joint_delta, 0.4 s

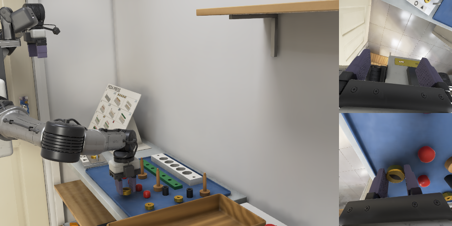R joints 106 86 -122 122 82 -75 -44, 362 -445 36, 0 0 -100, 99 -16 0, 35. L joints 132 38 -78 112 138 -109 86, 309 140 468, 0 0 -100, 0 -100 0, 94. Torso joints 291. Base. Camera -292 -1592 596, 58 78 -22, 80 -60 -3

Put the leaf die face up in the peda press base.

R506400549552540468648466 B500500500
